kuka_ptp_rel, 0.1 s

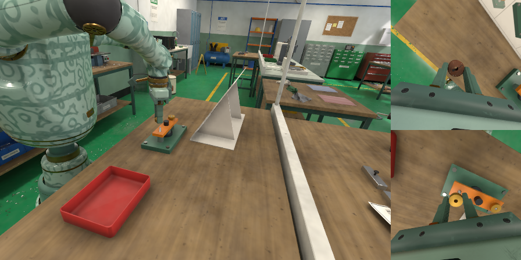R joints 112 19 -118 104 -101 77 -142, 431 -71 125, -1 -1 -100, -33 94 0, 29. L joints 74 73 -74 126 93 -99 -81, 438 337 144, 33 8 -94, 25 -97 0, 35. Torso joints 355. Base. Camera 523 -742 425, 6 89 -46, 100 -4 6

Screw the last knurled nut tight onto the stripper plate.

R: PTP_REL {A1 -0.53, A2 -0.56, A3 -0.25, A4 -0.51, A5 -0.18, A6 -0.62, A7 -2.72}
R: GRIP(22.4)
L: PTP_REL {A1 0.01, A2 -0.02, A3 0.00, A4 0.03, A5 0.01, A6 -0.04, A7 0.05}
L: GRIP(25.3)
